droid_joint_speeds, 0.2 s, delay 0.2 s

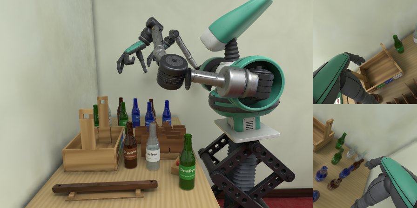R joints 2 83 58 112 91 -106 17, 362 -436 1201, 0 0 -100, 100 0 0, 96, tips 15 -12 123, 23 106 124, 6 106 125, -10 40 66, -21 39 60. L joints 103 4 -56 87 54 -114 65, 493 -62 1187, 0 0 -100, -100 0 0, 96, tips 15 12 123, 23 -106 124, 6 -106 125, -10 -40 66, -21 -39 60. Torso joints 233. Base. Camera 411 916 1238, -3 -98 -21, -100 3 -1

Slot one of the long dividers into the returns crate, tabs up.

[0.01, 0.03, 0.01, 0.01, 0.02, -0.01, 0.03, 0.00, 0.000, 0.000, 0.000, 0.000, 0.000, 0.000, 0.000, 0.000, 0.000, 0.000, 0.000, 0.000, 0.000, 0.000, 0.000, 0.02, 0.09, -0.01, 0.06, 0.12, 0.10, -0.14, 0.02, 0.000, -0.026, 0.004, 0.003, 0.043, 0.005, 0.002, 0.028, 0.000, 0.000, 0.000, 0.000, 0.000, 0.000, 0.000, -0.005, 0.001, -0.002, 0.00]
